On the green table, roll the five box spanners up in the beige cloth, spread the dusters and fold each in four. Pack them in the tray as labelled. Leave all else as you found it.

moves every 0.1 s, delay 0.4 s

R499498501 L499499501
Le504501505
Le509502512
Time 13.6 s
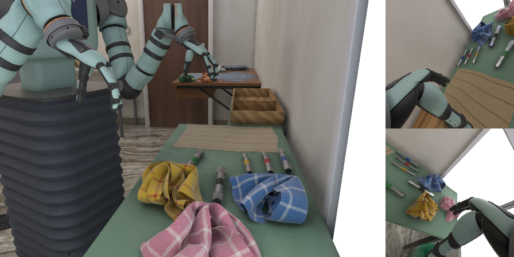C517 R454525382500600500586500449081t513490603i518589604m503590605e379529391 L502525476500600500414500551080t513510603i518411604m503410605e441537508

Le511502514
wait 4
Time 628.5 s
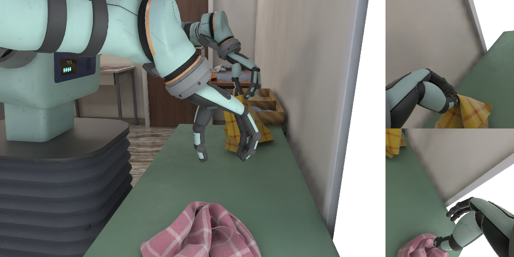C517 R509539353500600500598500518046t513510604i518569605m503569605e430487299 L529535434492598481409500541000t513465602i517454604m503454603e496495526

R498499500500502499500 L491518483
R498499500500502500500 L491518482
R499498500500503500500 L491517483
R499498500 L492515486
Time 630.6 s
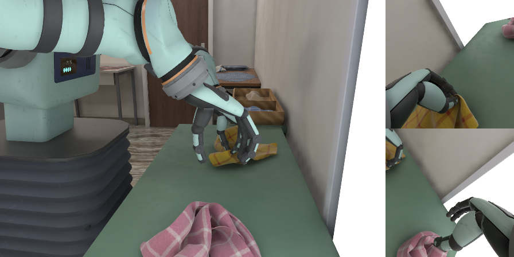C517 R509539351500600501599500510046t513510604i518569605m503569605e430487299 L519560411493599484409500541000t513465602i517454604m503454603e501514503

L492499500501505500500
L484499499501511500500
L480499498501513500500
L480499498501513499500
L481499497501512499500
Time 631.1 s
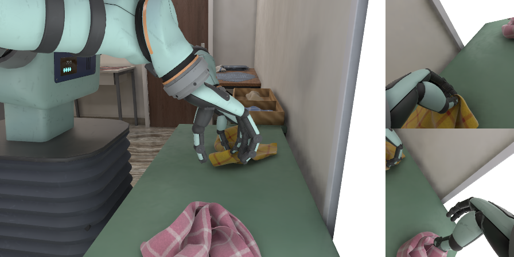C517 R509539352500600501599500510046t513510604i518569605m503569605e430487299 L519560411493599484409500542000t513465602i517454604m503454603e501514503

L481499497501512500500
L481499496501513500500
L481499496501512499500e502496497
L481499496501512499500
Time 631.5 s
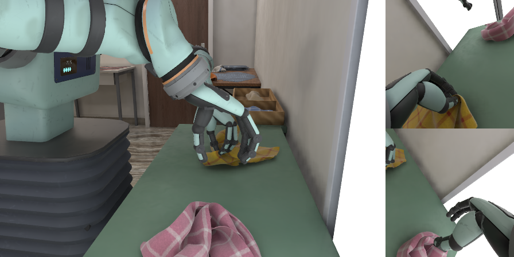C517 R509539352500600501599500510046t513510604i518569605m503569605e430487299 L511560410492599488419500559000t513465602i517454604m503454603e500514504

L482499495501512499500
L482499495501512499500
L482500496501512499500
L483500496500510500500
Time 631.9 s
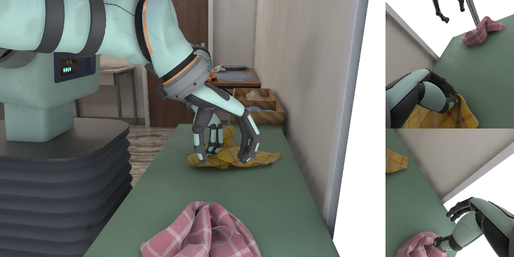C517 R509539352500600501599500510046t513510604i518569605m503569605e430487299 L502561408491599491432500573000t513465602i517454604m503454603e501513503

L484499496500508500500
L485499496500507500500
L485499496500507499500
L485499496500508499500
